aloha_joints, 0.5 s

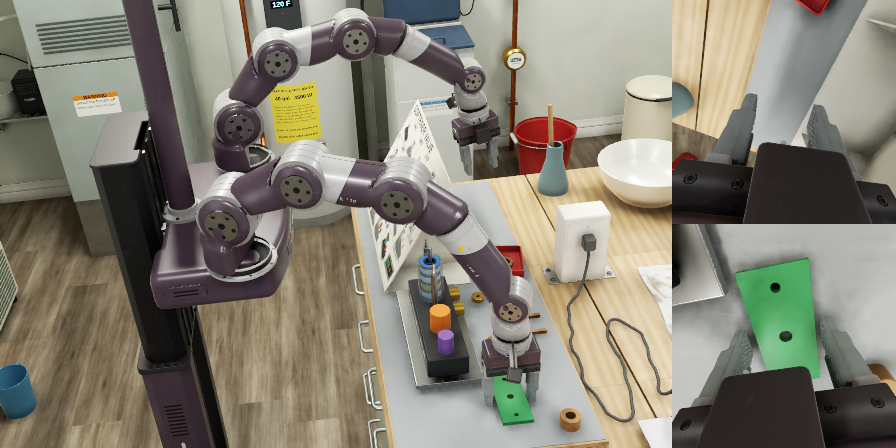R joints 18 62 23 61 1 34 -109, 521 -337 27, 1 1 -100, 100 0 1, 68. L joints 3 38 32 55 0 49 -84, 590 216 203, 12 0 -99, -98 -17 -12, 51. Torso joints 879. Base. Camera 221 -1419 1131, 1 84 -54, 99 -7 -9
[0.053, 0.660, 0.553, 0.960, 0.005, 0.847, -1.459, 0.54, 0.316, 1.077, 0.406, 1.068, 0.015, 0.585, -1.894, 0.72, 0.879, 0.000, 0.000, 0.000]

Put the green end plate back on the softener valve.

[0.053, 0.661, 0.553, 0.959, 0.005, 0.848, -1.459, 0.54, 0.315, 1.077, 0.407, 1.068, 0.015, 0.582, -1.893, 0.53, 0.879, 0.000, 0.000, 0.000]
